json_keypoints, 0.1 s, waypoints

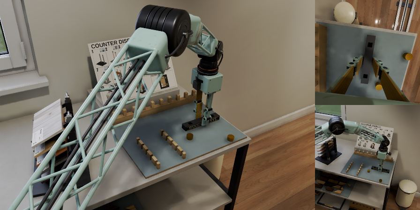R 554 -860 43, 0 0 -100, -100 0 0, 42. Base. Camera -311 -94 809, 73 -44 -53, -50 -86 2
{"arm": {"points": [554.7, -860.1, 162.9, 585.3, -859.9, 42.8, 523.7, -859.9, 42.9]}, "base": [0.0, 0.0, 0.000]}

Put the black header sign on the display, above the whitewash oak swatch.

{"arm": {"points": [554.7, -860.4, 155.9, 573.3, -860.0, 35.9, 535.7, -859.9, 35.9]}, "base": [0.1, -0.7, 0.000]}
